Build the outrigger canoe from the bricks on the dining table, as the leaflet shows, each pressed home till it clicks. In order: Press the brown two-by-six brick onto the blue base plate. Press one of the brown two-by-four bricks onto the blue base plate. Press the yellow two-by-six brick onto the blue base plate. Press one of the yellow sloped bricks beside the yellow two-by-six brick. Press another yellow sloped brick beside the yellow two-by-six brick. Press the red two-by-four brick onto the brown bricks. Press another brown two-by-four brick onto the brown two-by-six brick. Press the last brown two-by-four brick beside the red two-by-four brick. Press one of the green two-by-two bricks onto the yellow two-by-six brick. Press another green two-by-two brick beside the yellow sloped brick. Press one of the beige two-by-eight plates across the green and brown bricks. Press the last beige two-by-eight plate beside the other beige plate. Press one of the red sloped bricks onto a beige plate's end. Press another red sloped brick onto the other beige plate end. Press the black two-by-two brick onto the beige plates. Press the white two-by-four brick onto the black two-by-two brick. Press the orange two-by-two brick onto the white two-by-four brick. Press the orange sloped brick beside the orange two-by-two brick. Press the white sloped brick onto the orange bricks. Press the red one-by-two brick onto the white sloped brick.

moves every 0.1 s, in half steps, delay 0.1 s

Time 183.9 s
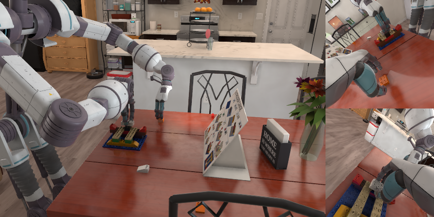C521 R456642576500600500517500599025t522535653i534581654m509580654e426584441 L499653629500600500515500599058t522481653i534403655m509403655e420546697

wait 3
R500504498502500500500 L500516502t500495500i500503500m500504500
R498506498 L500530502500502500500t500492500i500507500m500508500
R500508498502500500500 L498536502t500489500i500510500m500510500
R502508502 L500528500t500489500i500511500m500511500
R504508503 L500518500t500490500i500511500m500511500
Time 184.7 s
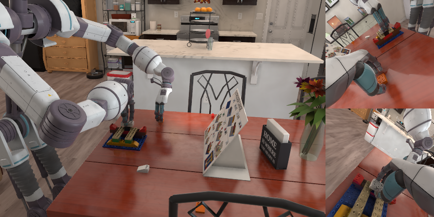C521 R456643576500600501517499599025t522535653i534581654m509580654e426584441 L499657630500600500516500599044t522474653i534409655m509410655e421549696

R501508504 Lt500491500i500505500m500506500
R502510502 Lt500502500i500505500m500501499
R500516500498500500500 Lt500496499i499503499m500504498
R500520502494500501500 Lt501481494i498510497m499511495
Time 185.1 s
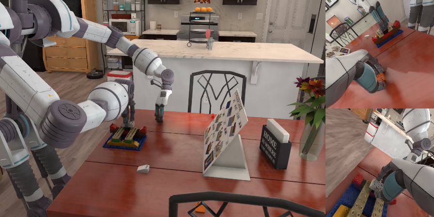C521 R457644576500600501517499599025t522535653i534580654m509580654e426585441 L499660630500600500516500599029t522467654i534417655m509418655e421550695

R500520502494500501500t503530490i498484495m500484494 Lt503467489i498514495m499516494
R498516498502500500500t503532489i498484495m500484494 Lt504465487i498516495m499516494
R500516492513500498500t504535488i498484495m499484494 Lt504465487i498517494m499517493
R499510494508500500500
